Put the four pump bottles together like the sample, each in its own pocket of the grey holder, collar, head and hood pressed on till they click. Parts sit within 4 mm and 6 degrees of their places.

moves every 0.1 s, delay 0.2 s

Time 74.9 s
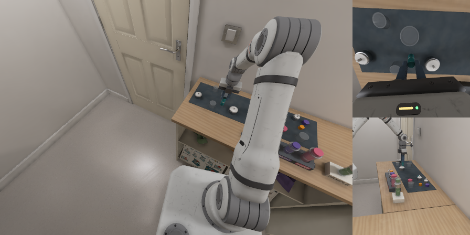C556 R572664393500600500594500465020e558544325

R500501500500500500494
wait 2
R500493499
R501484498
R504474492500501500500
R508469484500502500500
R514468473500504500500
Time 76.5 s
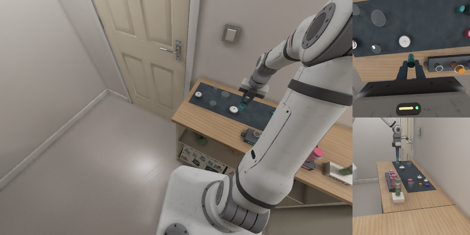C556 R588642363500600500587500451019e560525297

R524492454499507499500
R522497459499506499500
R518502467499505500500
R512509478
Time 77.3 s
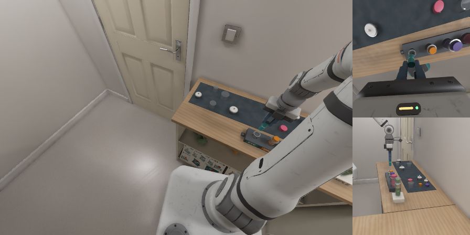C556 R603641334500600500579501439019e562519280

hold
hold
R499507500
R499515499
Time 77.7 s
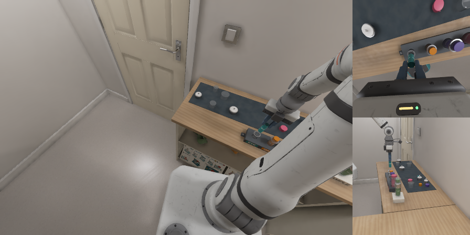C556 R604643333500600500579500438019e563520281

R499516499
R500514499
R500520499
R500528500
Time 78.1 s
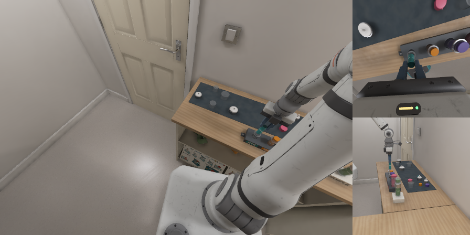C556 R603648333500600500579500438019e565521283

R500529501
R500523500
R500515499500500499500
R500508500
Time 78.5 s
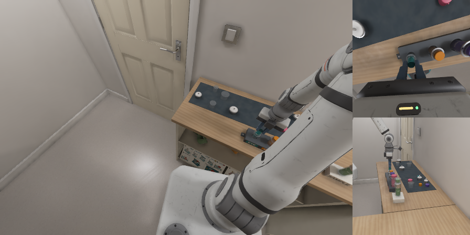C556 R603658333500600500579501438019e570525289

hold
hold
R500500499
hold
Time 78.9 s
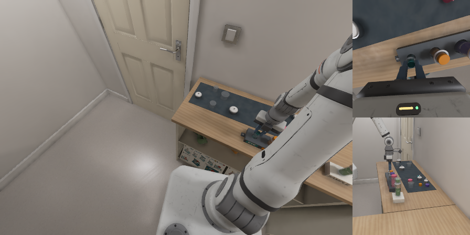C556 R603662333500600500579500438019e572526293

R500500500500500500514
hold
hold
hold
hold
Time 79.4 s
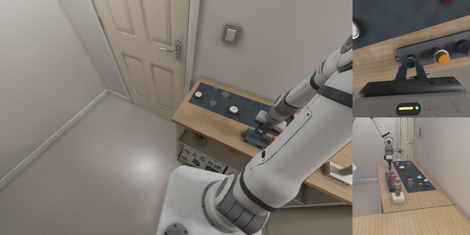C556 R603663333500600500579500438027e572526293

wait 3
R500492501
R498484504500499500533
R494481514500497500500
R490483526500496500500
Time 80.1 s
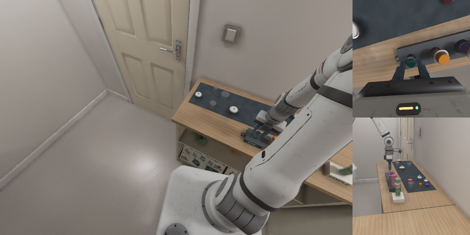C556 R603662333500600500579500438033e571526292

R486489539500495500500
R484494546500494501500
R482498549500492501500
R482500549500492500500
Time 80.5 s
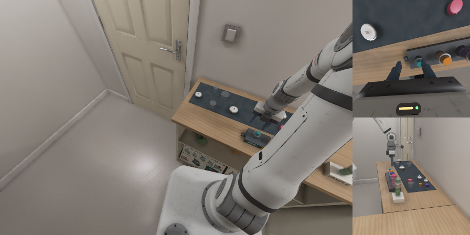C556 R599655343501600500582500443057e567525293

R481503549500493500500
R482506548500493500500
R485510542501494500500
R488513533501495500500
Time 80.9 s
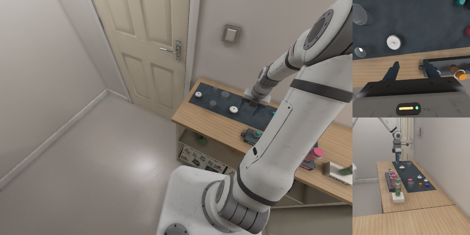C556 R592654364500600499588499452066e565530304

R492514521
R496514511501498500500
R499512504
R500508501
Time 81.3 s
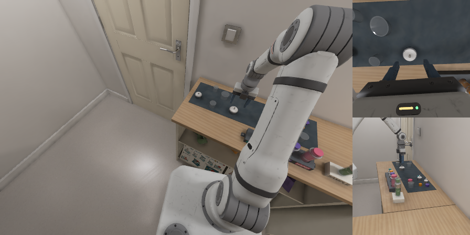C556 R587660378500600499591499458066e564537315

hold
hold
hold
hold
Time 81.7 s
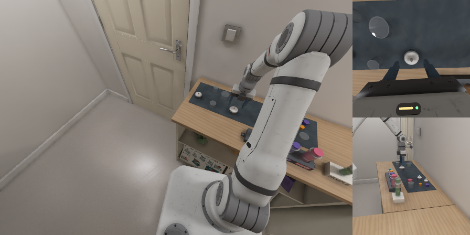C556 R586663379500600500591500459066e564539317

hold
R500512500
R501524500
R501530500499500501500
R500527500
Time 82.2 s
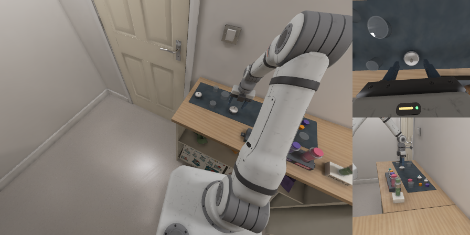C556 R586666379500600500591500459066e565540318

R500519499500500500500
R500512499500500499474
R500506499500500500500
hold
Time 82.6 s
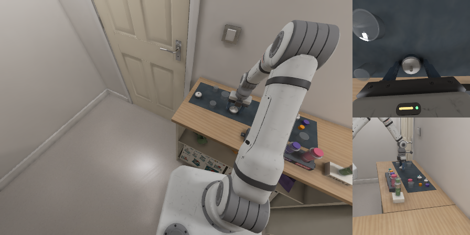C556 R587676379500600500591500459066e567546324

R500500500
hold
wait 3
R501492499
R504484496500501500500
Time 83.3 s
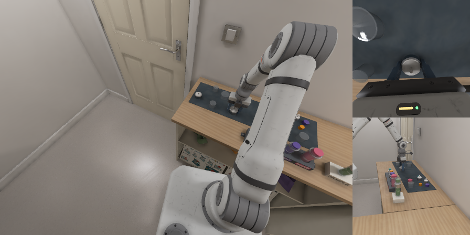C556 R586677379500600500591500459050e567547325

R511478488500504500500
R518477480500506500500
R525477473500508500500
R530479467500509500500
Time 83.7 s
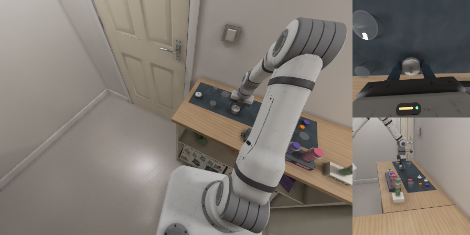C556 R589672377500600500590500457050e568543321

R533481464500510500500
R534483463499510500500
R534484463499510499500
R535485463499510499500
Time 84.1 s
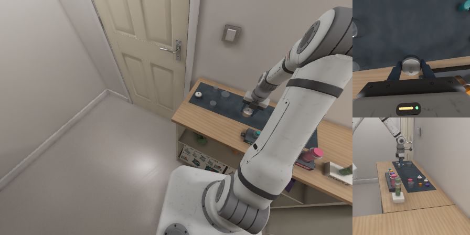C556 R600663364499600501584501446050e572535309

R535484462500511500500
R535484463500511500500
R534484463500511500500
R534485463499510500500
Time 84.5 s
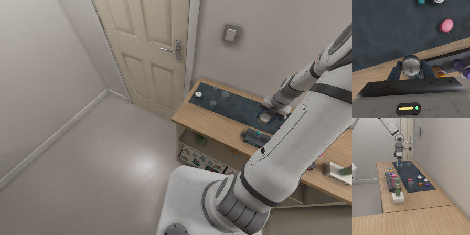C556 R615657348500600500575500434050e576531298

R534485462499510499500
R534484463499510499500
R534484463500511500500
R535485463500511500500
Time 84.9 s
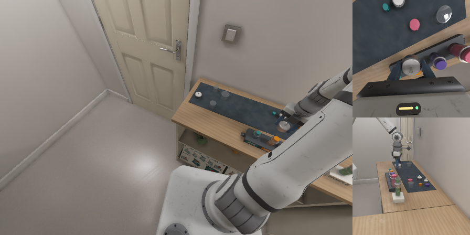C556 R629650332500600500564500423050e579527288

R535486463500511500500
R534488463499510500500
R531494467499509499500
R526500472499508499500
